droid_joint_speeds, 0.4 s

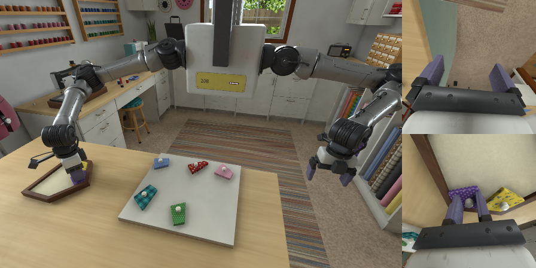R joints 52 68 -72 93 -105 74 60, 475 -464 878, 0 0 -100, -57 -82 0, 29. L joints 6 85 -29 130 71 -76 44, 320 412 938, 0 0 -100, 0 100 0, 94. Torso joints 466. Base. Camera 873 116 1398, -82 -20 -54, -25 97 1

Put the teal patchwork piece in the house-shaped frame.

[0.03, 0.02, 0.02, 0.03, 0.02, 0.04, 0.01, 0.69, 0.00, 0.00, 0.00, 0.00, 0.00, 0.00, 0.00, 0.00, 0.000, 0.000, 0.000, 0.000]
